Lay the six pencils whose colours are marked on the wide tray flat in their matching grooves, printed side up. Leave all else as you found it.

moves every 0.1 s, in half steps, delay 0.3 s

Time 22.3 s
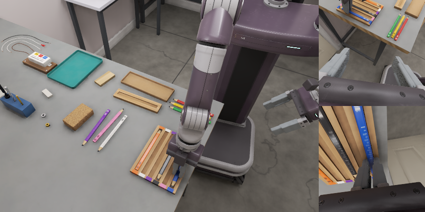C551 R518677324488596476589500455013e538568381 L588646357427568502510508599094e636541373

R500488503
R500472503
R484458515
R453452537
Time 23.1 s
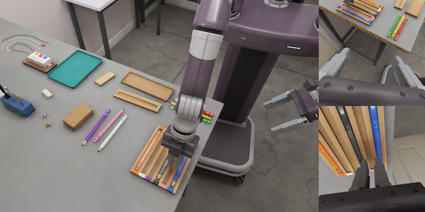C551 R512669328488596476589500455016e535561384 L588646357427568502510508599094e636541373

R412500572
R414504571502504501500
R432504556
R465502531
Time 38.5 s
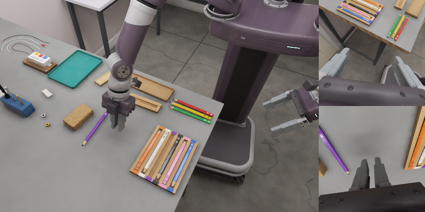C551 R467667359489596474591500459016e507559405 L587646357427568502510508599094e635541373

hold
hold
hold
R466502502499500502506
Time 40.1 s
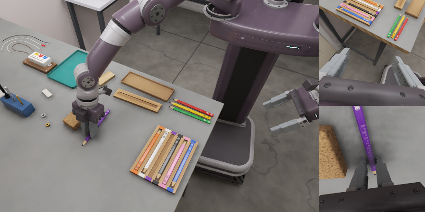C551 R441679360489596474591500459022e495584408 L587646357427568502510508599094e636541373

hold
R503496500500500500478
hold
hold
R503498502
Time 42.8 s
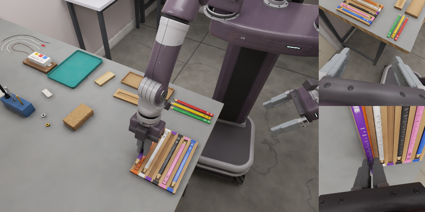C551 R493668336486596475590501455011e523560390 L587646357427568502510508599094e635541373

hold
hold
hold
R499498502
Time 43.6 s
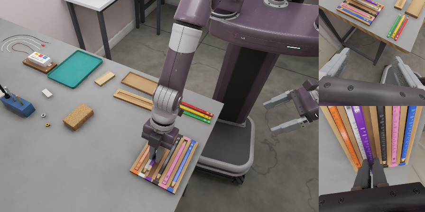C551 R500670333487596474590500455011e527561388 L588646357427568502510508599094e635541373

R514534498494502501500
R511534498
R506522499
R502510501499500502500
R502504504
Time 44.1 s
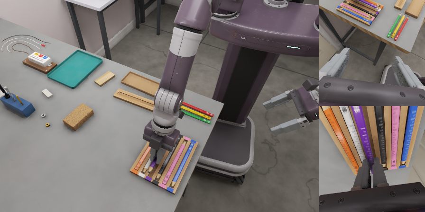C551 R501673332486595473589500455011e527564387 L588646357427568502510508599094e635541373

hold
hold
hold
R502498501500500500510
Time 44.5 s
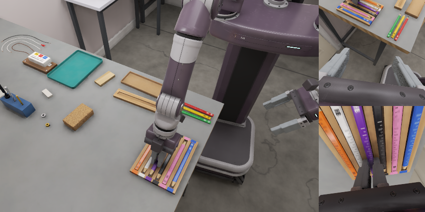C551 R501677332486595472589500455011e527566386 L587646357427568502510508599094e636541373

R502498501500500500505
hold
hold
R500482503
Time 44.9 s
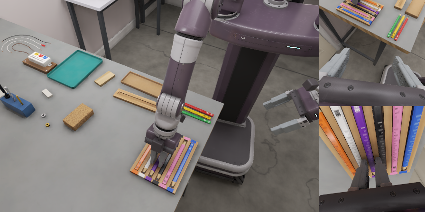C551 R501677332486595472589500455020e528566386 L587646357427568502510508599094e635541373

R500454503
R500448503
R502470501
hold
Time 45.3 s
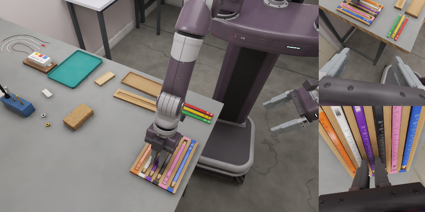C551 R501675332486595472589500455016e528565387 L587646357427568502510508599094e635541373

hold
hold
R515470521500500500540
R528442540500500500540
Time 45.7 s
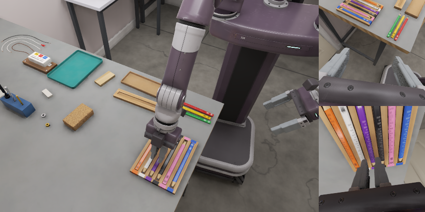C551 R502670332486595472589500455016e528560388 L588646357427568502510508599094e636541373

R539436556500500500540
R544450565500500500537
R548460570
R550462571
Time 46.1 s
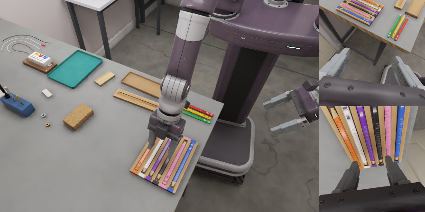C551 R505662337486595472589500455056e530554391 L587646357427568502510508599094e635541373

R550464571
R546466566
R533478544
R514492518
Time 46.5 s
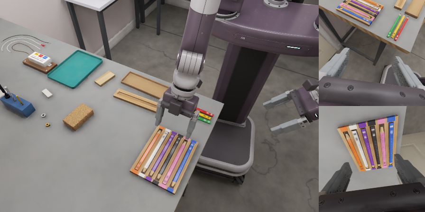C551 R515654351485595471589500455094e536541400 L587646357427568502510508599094e635541373

hold
hold
hold
hold
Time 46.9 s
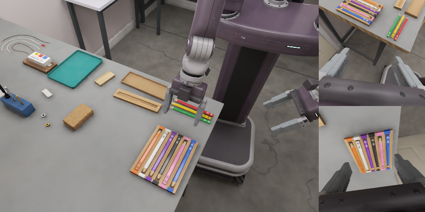C551 R520650358485595472589500455094e541536408 L588646357427568502510508599094e635541373

R502496504
hold
hold
R502498501
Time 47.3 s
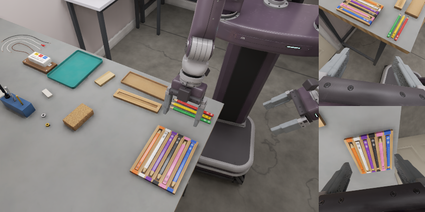C551 R520650358486595472589500455094e541536407 L588646357427568502510508599094e635541373

hold
hold
hold
hold
hold
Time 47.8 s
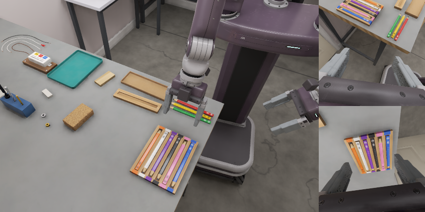C551 R520650358486595472589500455094e541535407 L588646357427568502510508599094e635541373

hold
hold
hold
hold
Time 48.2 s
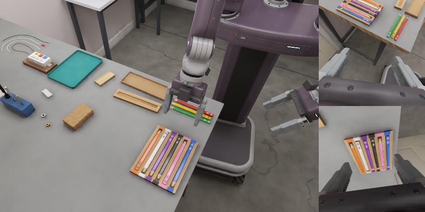C551 R520650358486595472589500455094e541535407 L588646357427568502510508599094e635541373

hold
hold
hold
hold
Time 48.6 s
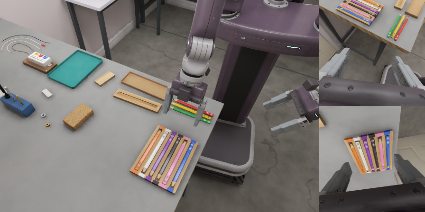C551 R520650358486595472589500455094e541535407 L588646357427568502510508599094e635541373

done
